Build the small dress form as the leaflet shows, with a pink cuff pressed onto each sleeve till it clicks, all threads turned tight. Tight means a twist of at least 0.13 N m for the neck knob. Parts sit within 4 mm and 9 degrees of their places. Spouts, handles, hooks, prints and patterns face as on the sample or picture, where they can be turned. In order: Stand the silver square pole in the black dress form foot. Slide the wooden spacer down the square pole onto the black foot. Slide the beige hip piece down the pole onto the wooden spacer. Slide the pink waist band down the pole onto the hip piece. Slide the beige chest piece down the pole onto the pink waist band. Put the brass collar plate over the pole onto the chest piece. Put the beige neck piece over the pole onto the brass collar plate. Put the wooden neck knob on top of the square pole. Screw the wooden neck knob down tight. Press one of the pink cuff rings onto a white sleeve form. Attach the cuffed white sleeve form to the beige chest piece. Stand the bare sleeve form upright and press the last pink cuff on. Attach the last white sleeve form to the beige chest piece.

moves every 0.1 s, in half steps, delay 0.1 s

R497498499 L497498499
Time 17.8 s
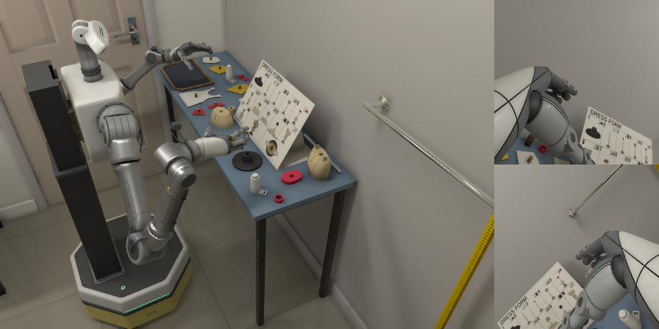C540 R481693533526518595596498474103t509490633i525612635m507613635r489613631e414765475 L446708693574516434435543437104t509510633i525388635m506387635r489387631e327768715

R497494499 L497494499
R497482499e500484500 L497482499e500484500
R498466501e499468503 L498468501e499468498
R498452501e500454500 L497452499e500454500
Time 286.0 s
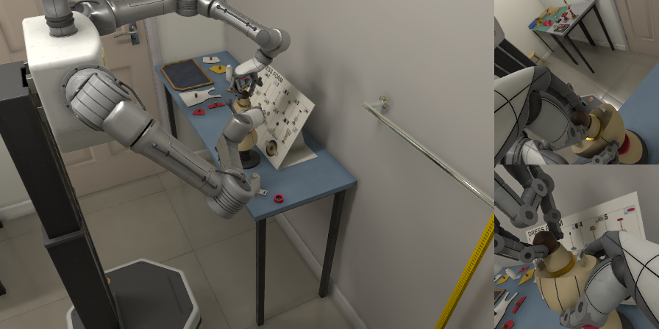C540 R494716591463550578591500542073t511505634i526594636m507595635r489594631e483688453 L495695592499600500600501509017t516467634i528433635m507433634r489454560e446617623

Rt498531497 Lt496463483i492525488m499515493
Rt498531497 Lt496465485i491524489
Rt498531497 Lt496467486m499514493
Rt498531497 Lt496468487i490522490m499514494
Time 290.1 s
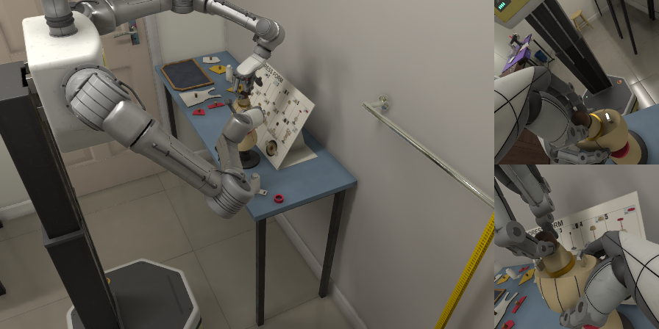C540 R494716591463550578591500542073t511505634i525594636m507595635r489593631e483688453 L495695593499600500582501558018t516467634i528433635m507433635r489454560e441618630

Rt498531497 Lt498467487
Rt498531497 Lt498466486
Rt498531497 Lt498467486
Rt498531497 L497502499t498467486
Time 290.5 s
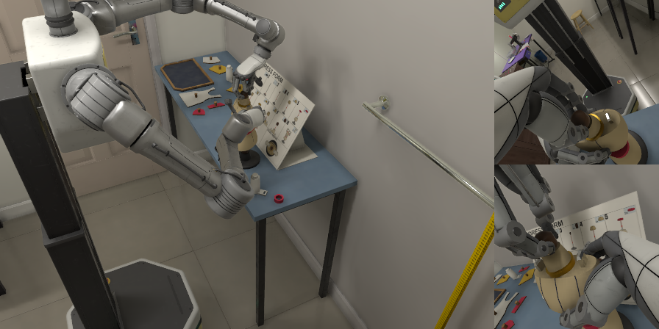C540 R494716591463550578591500542073t511505634i525594636m507595635r489593631e483688453 L495695593499600500582501558018t516467634i528433635m507433635r489454560e441618630

R497500499t498531497 L497506499t498466486
R495500499500512500500t498531497 Lt498466486
R493500500500524500500t498531497 Lt499466486i494523490m499514494
R491500501502532499500t498531497e449550516 Lt499466486
R491500501502534499500t498531497 Lt499465486
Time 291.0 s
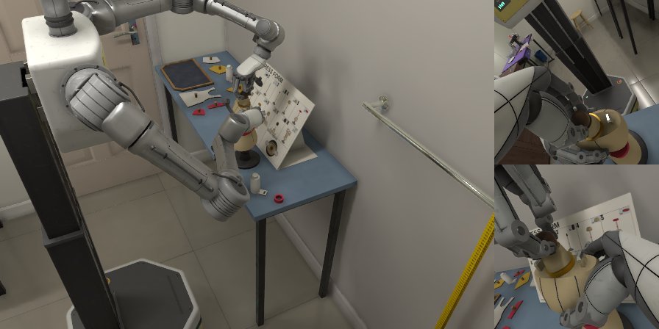C540 R494716591470550581594500535073t511505634i526593636m507595635r489593631e479692454 L495695593499600500582501558018t516467634i527433635m507433634r489454560e441618630

R491500501500534500500t498531497 Lt499464484m500515493
R492500502500534500500t498531497 L500506500t499463484
R492500502500534500500t498531497 Lt499463484
R492500502500534500500t498531497e449532540 Lt499462483
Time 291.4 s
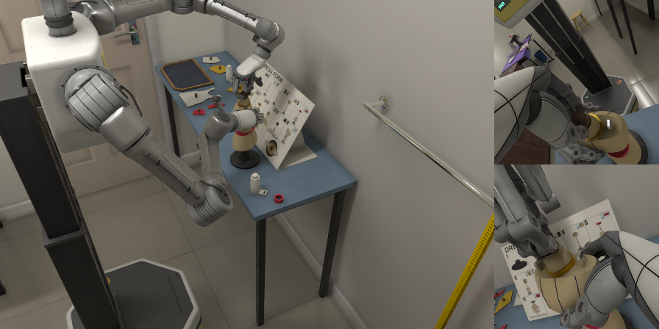C540 R493716591490550586599500511073t511505634i525594636m507595635r489593631e468701458 L495695593499600500582501558018t516467634i525432635m507433634r489454560e441618630

R494500501500522500500t498531497 Lt499462483
Rt498531497 Lt499463483
Rt498531497 Lt499462483
Rt499531497 Lt499462483
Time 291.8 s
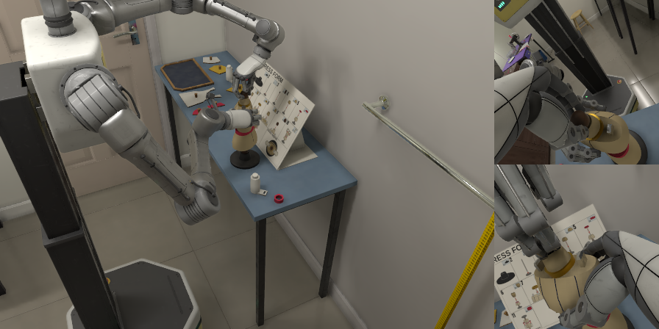C540 R493716591504550586600500495073t511505634i526593636m507595635r489593631e460706463 L495695593499600500582501558018t516467634i525432635m507433634r489454560e441618630

Rt499531497 Lt499462483
Rt499531497 Lt498462483
Rt499531497 Lt498462483
Rt499531497 Lt498462483
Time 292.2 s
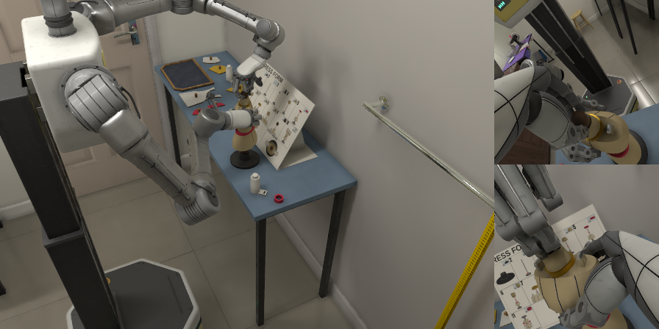C540 R493716591504550586600500495073t511505634i526594636m507595635r489593631e460706463 L495695593499600500582501558018t516467634i525432635m507433634r489454560e441618630

Rt499531497 Lt498462483
Rt499531497 Lt498462483
Rt499531497 Lt498462483
Rt499531497 Lt498462483
Rt499531497 Lt498462483
Rt499531497 Lt498462483
Rt499531497 Lt498462483
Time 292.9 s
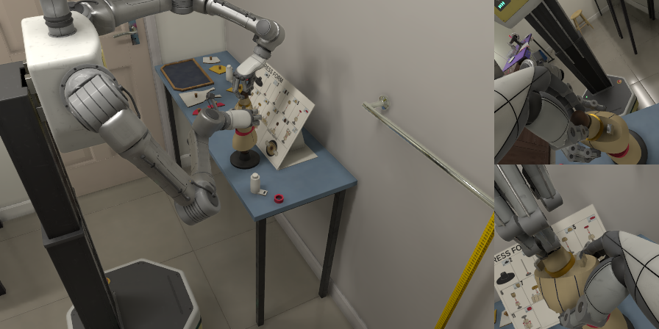C540 R493716591504550586600500495073t511505634i526594636m507595635r489593631e460706463 L495695593499600500582501558018t516467634i525432635m507433634r489454560e441618630

Rt499531497 Lt497462483
Rt499531497 Lt497462483
Rt499531497 Lt497462483
Rt499531497 Lt497462483
Rt499531497 Lt497462483
Rt499531497 Lt497462483
Rt499531497 Lt497462483
Rt499531497 Lt497462483
Rt499531497 Lt497462483
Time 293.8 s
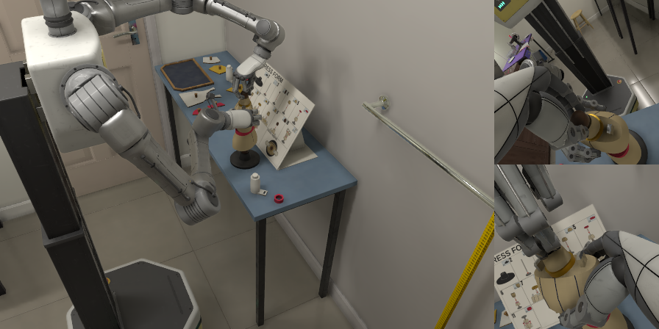C540 R493716591504550586600500495073t511505634i526594636m507595635r489593631e460706463 L495695593499600500582501558018t516467634i525432635m507433634r489454560e441618630

Rt499531497 Lt497462483
Rt499531497 Lt497462483
Rt499531497 Lt497462483i497523490
Rt499531497 Lt496462483
Rt499531497 Lt496462483
Rt499531497 Lt496462483
Rt499531497 Lt497461482i497524490
Rt499531497 Lt496461482
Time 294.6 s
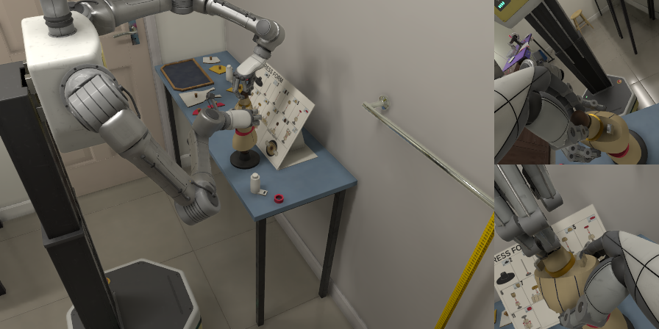C540 R493716591504550586600500495073t511505634i526594636m507595635r489593631e460706463 L495695593499600500582501558018t516467634i525432635m507433634r489454560e441618630

Rt499531497 Lt496461482
Rt499531497 Lt496462483
Rt499531497 Lt496462483i495524490
Rt499531497 Lt496463483m499514494
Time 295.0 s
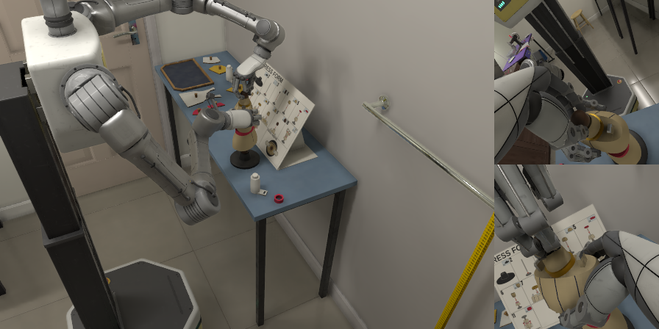C540 R493716591504550586600500495073t511505634i526593636m507595635r489593631e460706463 L495695593499600500582501558018t516467634i527432635m507433634r489454560e441618630

Rt499531497 Lt496463483
Rt499531497 Lt496463484
Rt499531497 Lt496462483m500515493
Rt499531497 Lt496462483
Rt499531497 Lt496462483
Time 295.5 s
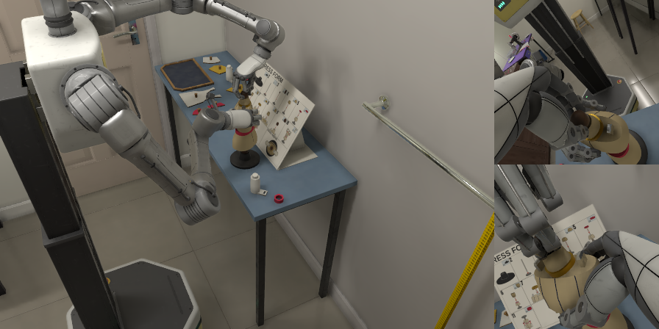C540 R493716591504550586600500495073t511505634i526593636m507595635r489593631e460706463 L495695593499600500582501558018t516467634i526432635m507433634r489454560e441618630

Rt499531497 Lt496462483m499514494
Rt499531497 Lt496462483
Rt499531497 Lt496462483i496524490
Rt499531497 Lt496463483
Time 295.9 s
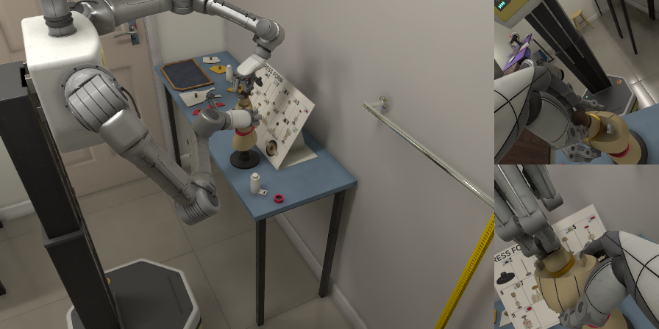C540 R493716591504550586600500495073t511505634i526593636m507595635r489593631e460706463 L495695593499600500582501558018t516467634i526432635m507433634r489454560e441618630

Rt499531497 Lt496462483m500515493
Rt499531497 Lt496462483
Rt499531497 Lt496462482
Rt499531497 Lt496462483
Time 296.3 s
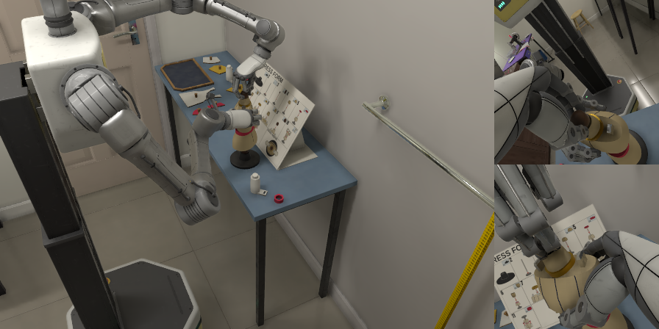C540 R493716591504550586600500495073t511505634i526594636m507595635r489593631e460706463 L495695593499600500582501558018t516467634i525432635m507433634r489454560e441618630

Rt500531497 Lt496462483m499514494
Rt500531497 Lt496462483
R497500499501506497500t500531497 Lt496462482
R496500500501518497500t500531497 Lt496462482m500515493
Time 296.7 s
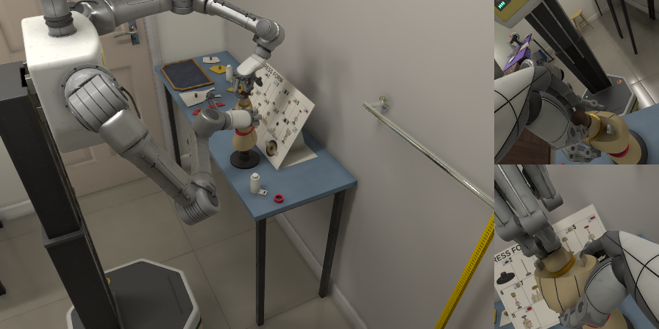C540 R493716591504550586600500495073t511505634i526593636m507595635r489593631e460706463 L495695593499600500582501558018t516467634i525432635m506433634r489454560e441618630

R494500501500526500500t500531497 Lt496462482
R495500503500530500500t500531497 Lt496461482
R495500503500530500500t500531497e465512547 Lt496461482
R495500503500530500500t500531497 Lt496461482
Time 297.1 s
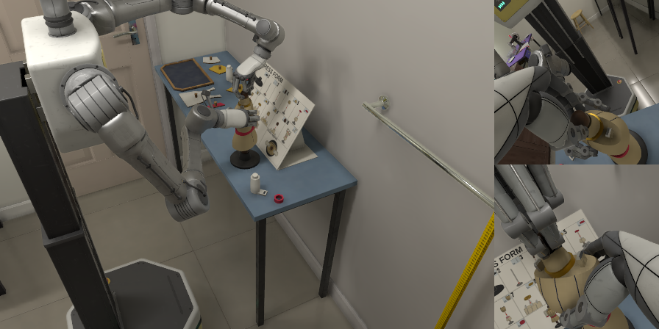C540 R493716592520550584597500477073t511505634i526593636m507595635r489593631e453709469 L495695593499600500582501558018t516467634i525432635m507433634r489454560e441618630

R495500503500530500500t500531497 Lt496461482
R495500503500530500500t500531497 Lt496461482
R495500503499530498500t500531497 Lt496461482
R495500503499530498500t500531497e480494552 Lt495461482
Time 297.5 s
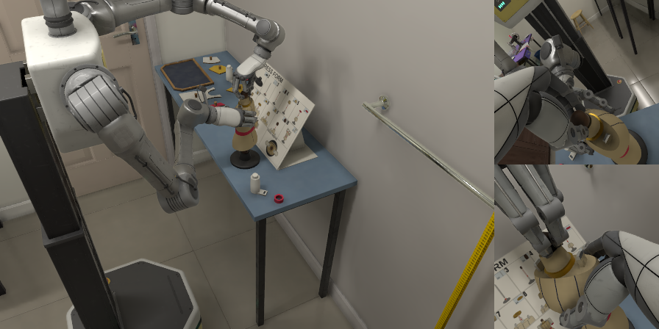C540 R493716592538550578590500457073t511505634i526593636m507595635r489593631e445711479 L495695593499600500582501558018t516467634i525432635m507433634r489454560e441618629

R497500502500526500500t500531497e495490543 Lt495461482
Rt500531497 Lt495461482
Rt500531497 Lt495461482
Rt500532497 Lt495461482
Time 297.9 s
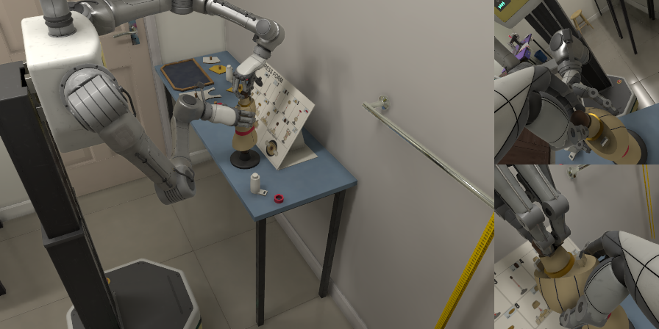C540 R493716592548550572583500444073t511505634i526593636m507594635r489593631e442710487 L495695593499600500582501558018t516467634i525432635m507433634r489454560e441618629

Rt500532497 L498504497t495461482
Rt500531497 Lt495461482
R500498500t500532497e514494503 L497498499t495461482
R501498497500494500500t500532497e525492492 L498496501500494500500t495461482
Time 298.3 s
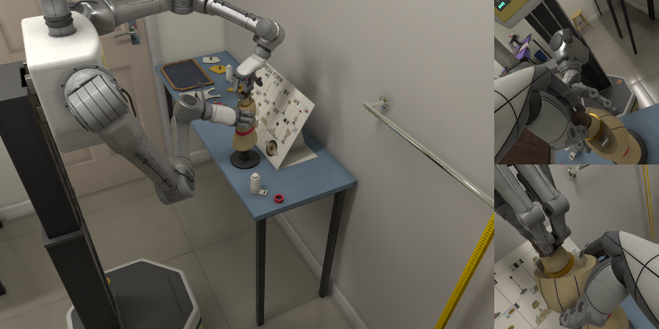C540 R493716592548550572583500444073t511505634i526593636m507594635r489593631e442710487 L495695593499600500582501558018t516467634i525432635m507433634r489454560e441618629

R502498496500482500500t500532497e533496469 L499496498500480500500t495461482
R503498493500472500500t500532497 L498496497500470500500t495461482
R502498492502468499500t500532497 L498496497502466499500t495461482e486494515
R502498492502466499500t500532497 L498496497501466497500t495461482
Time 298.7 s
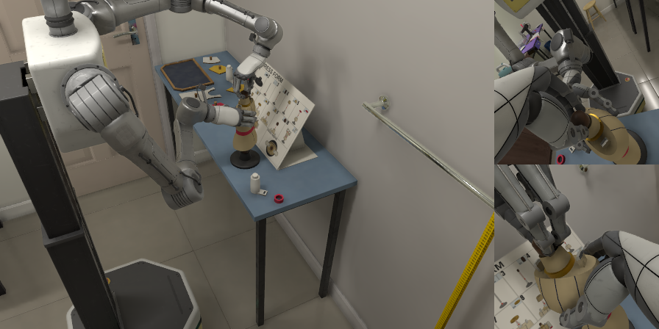C540 R493716592535550579591500459073t511505634i526593636m507594635r489593631e449710478 L495695593499600500570500572018t516467634i525432635m507433634r489454560e438617633

R505498492500466500500t500532497e547484446 L497496499499468498500t495461482
R506498494500466500500t500531497e548476448 L497496499499468498500t495461482
R506498494500466500500t500532497e547476451 L499498498500466500500t495461482
R503498493502472499500t500532497e539482460 L499498498500472500500t494461483m499514494
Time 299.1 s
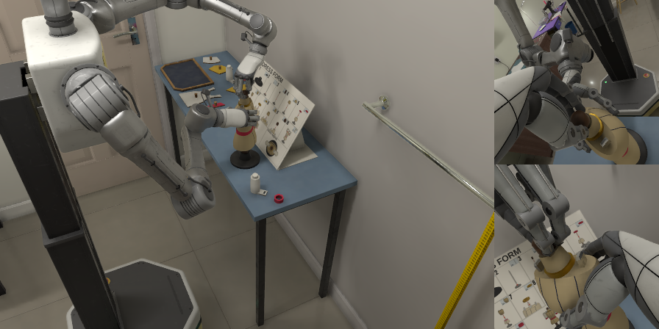C540 R493716592517550585598500480073t511505634i525593636m507594635r489593631e456707470 L495695593500600500553500585018t516467634i525432635m507433634r489454560e435616636

Rt500532497 Lt494461483
R498498497500496500500t500532497 L497498499t494462482
Rt500532497 Lt494462482m500515493
Rt500532497 Lt494462482
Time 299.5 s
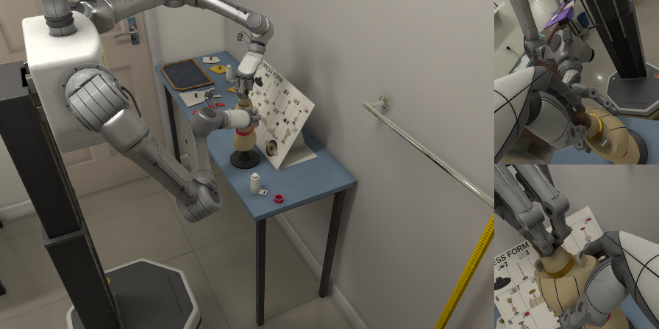C540 R493716592509550586599500489073t511505634i525593636m507594635r489593631e461705465 L495695593500600500545500589018t516467634i525432635m506433634r489454560e432615639

Rt500532497 Lt494461482
Rt500532497 Lt494461482
Rt500532497 Lt494461482
Rt500532497 Lt494461482
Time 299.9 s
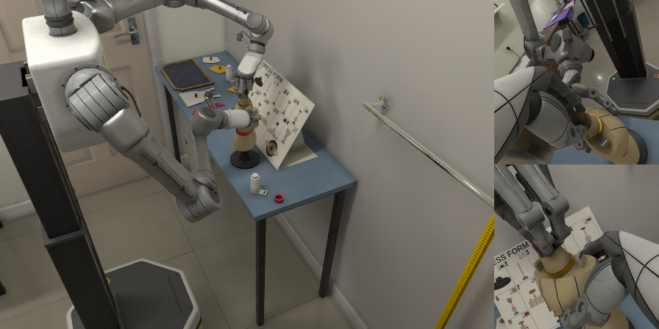C540 R493716592509550586599500489073t511505634i525593636m507594635r489593631e461705465 L495695593500600500545501589018t516467634i525432635m507433634r489454560e432615639

Rt500532497 Lt494462482
Rt500532497 Lt494462482
Rt500532497 Lt494462482
Rt500532497 Lt494461482
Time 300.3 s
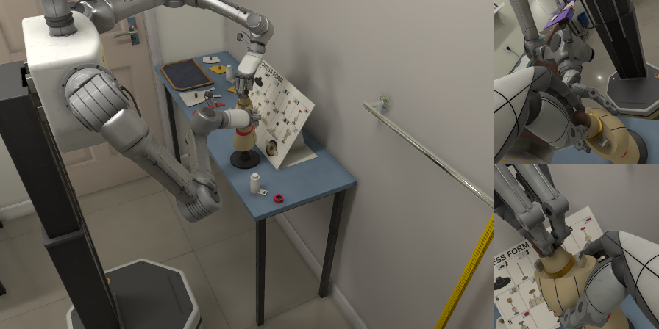C540 R493716592509550586599500489073t511505634i525593636m507594635r489593631e461705465 L495695593500600500545501589018t516467634i525432635m507433634r489454560e432615639

Rt500532497 Lt494461482
Rt500532497 Lt494461482
Rt500532497 Lt494462482
Rt500532497 L499496498t494462482
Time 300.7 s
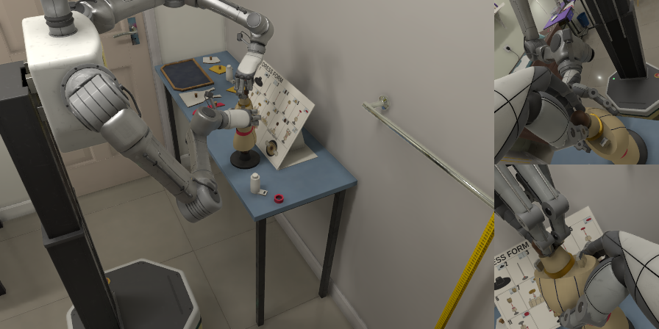C540 R493716592509550586599500489073t511505634i525593636m507594635r489593631e461705465 L495695593500600500545500589018t516467634i525432635m507433634r489454560e432615639

R498496497t500532497 Lt494462482
Rt500532497 L499494498500494500500t494461482
Rt500532497 L499494498500482500500t494461482
Rt500532497 L497496499502476499500t494461482
Rt500532497 L496496498502474499500t494462482i497524490
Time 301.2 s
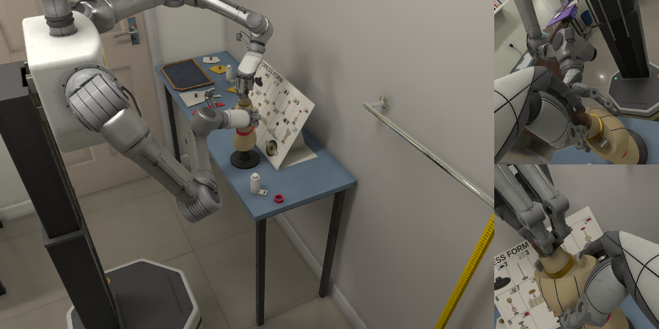C540 R493716592509550586599500489073t511505634i525593636m507594635r489593631e461705465 L495695594499600499540501592018t516467634i525432635m507433634r489454560e431615639

Rt501532497 L496496498499472498500t494462483
Rt501532497 L497496499499472498500t494462483e487492513
Rt501532497 L497496499500478500500t494463483m499514494
Rt501532497 Lt494463484i494522491
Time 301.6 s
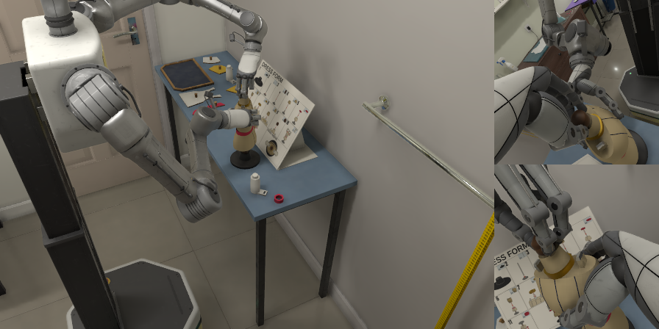C540 R493716592509550586599500489073t511505634i525593636m507594635r489593631e461705465 L495695594500600499522501598018t516467634i528433635m507433634r489454560e427613643

Rt501532497 Lt493464484m499513494
Rt501532497 Lt493465484
Rt501532497 L498496497t493465485
Rt501532497 L498500497t493465485
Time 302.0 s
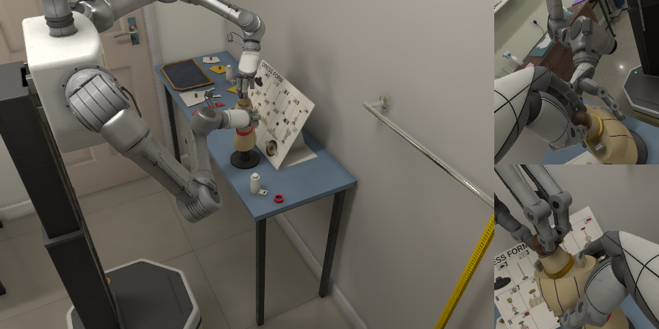C540 R493716592509550586599500489073t511504634i525593636m507594635r489593631e461705465 L495695594499600499517501599018t516467634i528433635m507433634r489454560e426613644

R498498497t501532497 L497506499t494465485
R498498497500504500500t501532497 L497510499t494465485
R496498498500514500500t501532497 Lt494465485
R495498499500522500500t501532497 Lt494464484m499514494
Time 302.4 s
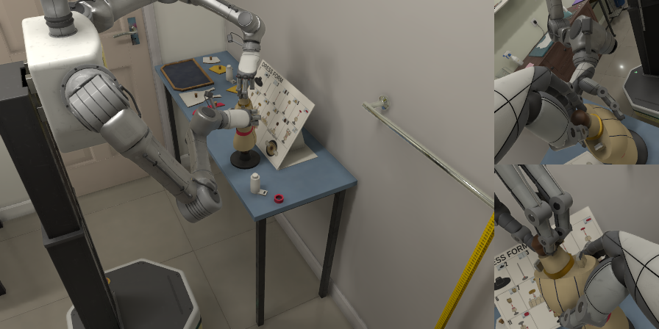C540 R493716592510550586599500488073t511505634i525593636m507594635r489593631e461705465 L495695594500600499517501599018t516467634i528433635m507433634r489454560e426613644

R494498501500526500500t501532497 Lt494464484
R495498503500526500500t501532497e471508541 Lt494464484i494523490
R496498500500526500500t501532497 Lt494463484
R496498500502520499500t501532497 Lt494463484
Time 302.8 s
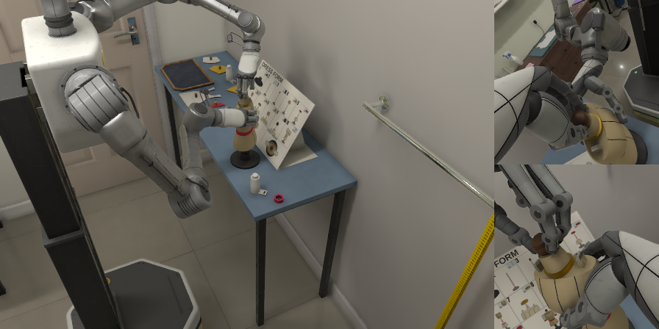C540 R493716592527550582595500469073t511504634i525593636m507594635r489593631e452709475 L495695594500600499517501599018t516467634i526432635m507433634r489454560e427613643

Rt501532497 Lt495462482m500515493
R499498498500502500500t501532497 Lt495461482i497524490m500516493
Rt501532497 Lt495461482
Rt501532497 Lt495461482m499515494
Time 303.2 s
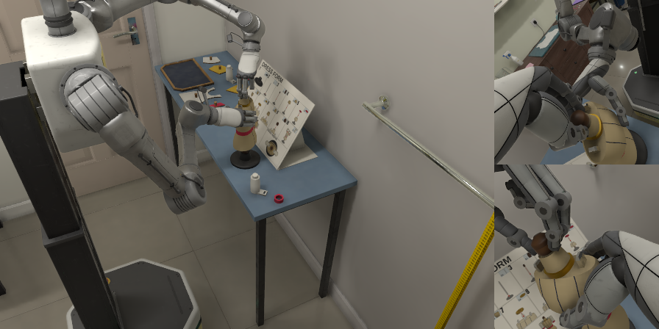C540 R493716592532550580593500463073t511504634i525593636m507594635r489593631e450709477 L495695594500600499517501599018t516467634i525432635m507433634r489454560e427613643

Rt501532497 Lt495461482
Rt501532497 Lt495461482
R500498496t501532497 Lt494461482m500516493
Rt501532497 Lt494461482
Rt501532497 Lt494461482
Rt501532497 Lt494461482m500515493
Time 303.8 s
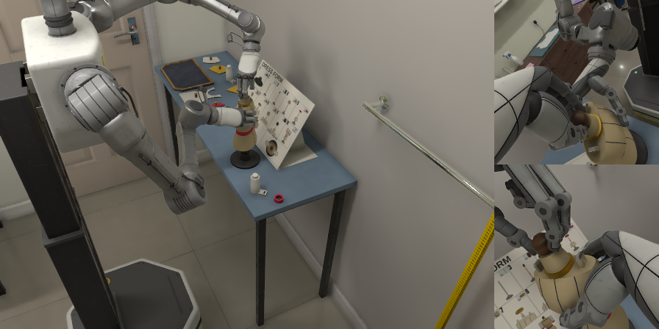C540 R493716592532550580593500463073t511504634i525593636m507594635r489593631e450709476 L495695594500600499517501599018t516467634i525432635m507433634r489454560e427613643

Rt501532497 Lt494461482
R501498497500502500500t501532497 Lt494461482
R499498498500508500500t501532497 Lt494461482
R497498499500512500500t501532498m499490499 Lt494461482
R497498499500514500500t501532497i498484498 Lt494461482
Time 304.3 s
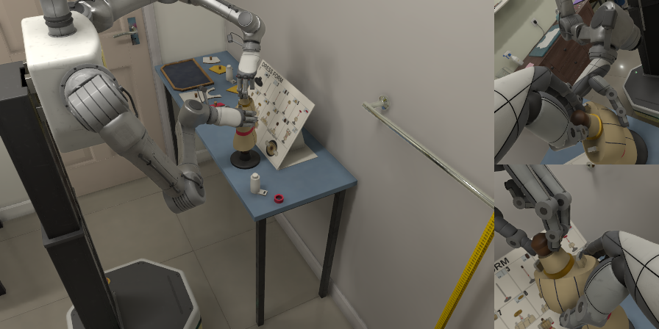C540 R493716592535550579591500459073t511504634i525593636m507594635r489593631e450709478 L495695594500600499517501599018t516467634i525432635m507433634r489454560e427613643

R497498499499514498500t501532497 Lt494461482m499515494
R497498499500510500500t501533497 Lt494461482
Rt501533497 Lt494461482
Rt501533497 Lt494461482m500515493
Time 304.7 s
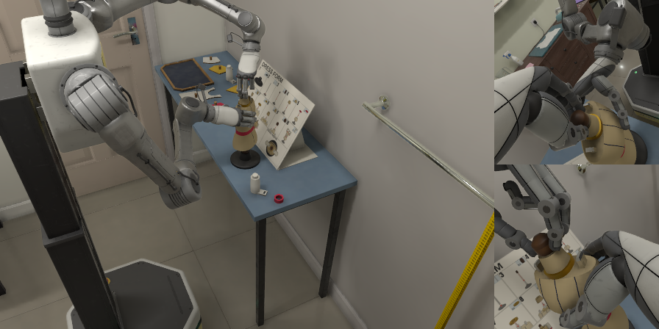C540 R493716592541550576588500452073t511504634i525593635m506594635r489593631e446710482 L495695594500600499517501599018t516467634i525432635m506433634r489454560e427613643

Rt501533497 Lt494461482
Rt501525499i499488499m500493499r500497500 Lt494461482
Rt500508500i500496500m500498500r500499500 Lt494461482
Rt500499500i500501500m500501500r500501500 Lt494461482m499515494
Lt494461482
Ri500501500m500501500r500501500 Lt494461482
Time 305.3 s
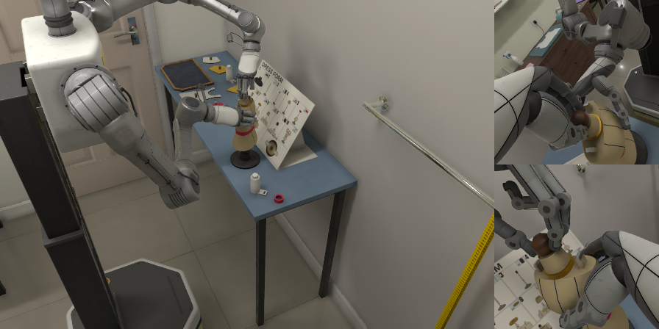C540 R493716592541550576588500452076t511502634i525594635m507595635r489594631e446710482 L495695594500600499517501599018t516467634i525432635m507433634r489454560e427613643

Rt500500501i500501500m500501500r500501500 Lt494461482
Rt500498500i500503500m500503500r500503500 Lt494461482m500515493
Rt499494500i500508500m500507500r500509500 Lt494461482
Ri500508500m500507500r500509500 Lt494461482
Rt500498500 Lt494461482m499514494
Ri500503500m500503500r500503500 Lt494461482
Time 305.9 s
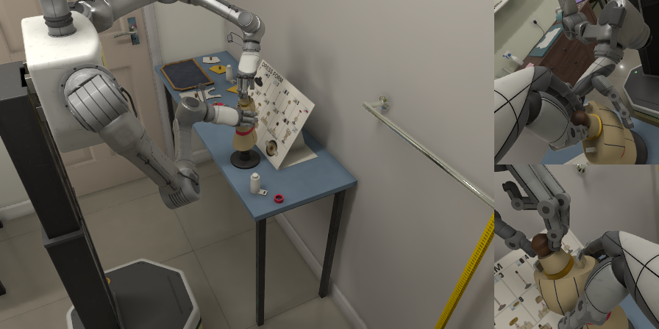C540 R493716592541550576588500452090t510496634i525603635m507603635r489603632e446710482 L495695594500600499517501599018t516467634i525432635m508433634r489454560e427613643

R497494490t500497500i500505500m500505500r500506500 Lt494461482
R491488482t499495500i499504501m500507500r500507500 Lt494461482
R485482471i499505500e502504480 Lt494461482
R480478463e501506474 Lt494461482
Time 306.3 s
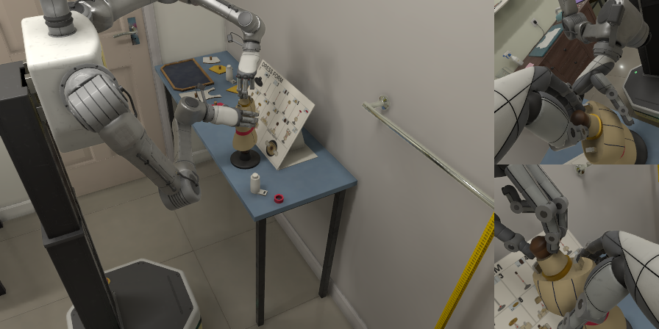C540 R492715591541550576588500452098t509493634i525608635m507608635r489609632e446710481 L495695594500600499517501599018t516467634i525432635m507433634r489454560e427613643

R476470456i500501500e496508470 Lt494461482
R471466452e492510467 Lt494461482
R470464446e490508464 Lt494461482
R471466447e489508467 Lt494461482
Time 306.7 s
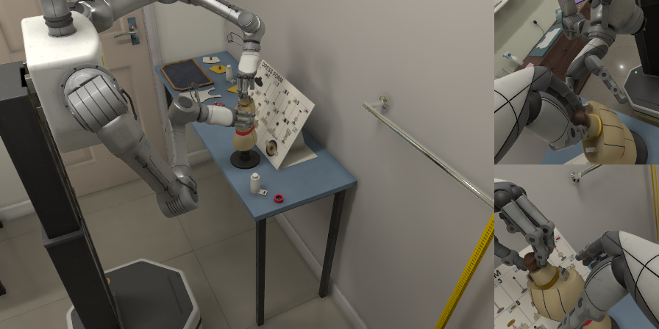C540 R486708580541550576588500452102t509492634i525611635m507611635r489611632e444712472 L495695594500600499517501599018t516467634i525432635m507433634r489454560e427613643

R478474459 Lt494461482
R487484475 Lt494461482
R494492490 Lt494461482
R498498497 Lt494461482
